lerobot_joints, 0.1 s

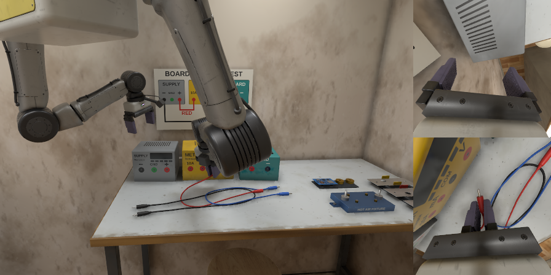R joints 9 23 -48 98 8 -75 51, 397 -128 68, 31 -1 -95, -3 -100 0, 11. L joints -6 8 -16 125 1 -108 -66, 352 187 204, 18 4 -98, -98 -10 -18, 94. Torso joints 568. Base. Camera -263 -553 402, 79 55 -26, 57 -82 0
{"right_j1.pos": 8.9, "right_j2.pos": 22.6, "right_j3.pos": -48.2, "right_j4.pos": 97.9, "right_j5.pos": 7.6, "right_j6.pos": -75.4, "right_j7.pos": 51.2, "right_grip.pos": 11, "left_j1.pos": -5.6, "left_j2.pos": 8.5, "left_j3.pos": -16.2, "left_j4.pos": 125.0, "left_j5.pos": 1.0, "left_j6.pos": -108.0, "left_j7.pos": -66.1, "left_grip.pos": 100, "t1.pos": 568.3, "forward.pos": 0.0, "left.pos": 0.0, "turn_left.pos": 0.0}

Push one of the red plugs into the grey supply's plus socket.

{"right_j1.pos": 8.2, "right_j2.pos": 22.7, "right_j3.pos": -54.5, "right_j4.pos": 101.7, "right_j5.pos": 6.8, "right_j6.pos": -75.0, "right_j7.pos": 46.1, "right_grip.pos": 0, "left_j1.pos": -5.6, "left_j2.pos": 8.5, "left_j3.pos": -16.1, "left_j4.pos": 125.1, "left_j5.pos": 1.1, "left_j6.pos": -108.1, "left_j7.pos": -66.1, "left_grip.pos": 100, "t1.pos": 568.0, "forward.pos": 0.0, "left.pos": 0.0, "turn_left.pos": 0.0}
